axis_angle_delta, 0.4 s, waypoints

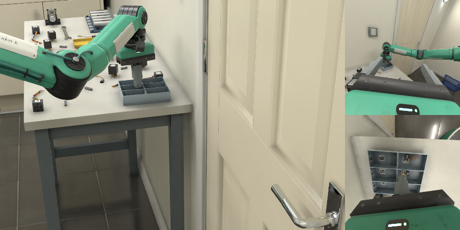R 725 -207 41, 1 -6 -100, -98 19 -2, 0. L 463 134 349, 32 -94 -7, -95 -33 2, 110. Camera -167 -1612 714, 53 73 -43, 80 -59 -2

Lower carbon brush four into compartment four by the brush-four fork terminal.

right position: -0.2 0.0 -1.6; rotation: -0.23 -0.97 0.10 6.1; gripper: 0.0
left position: 0.0 0.0 0.0; rotation: 0.82 -0.52 -0.22 0.1
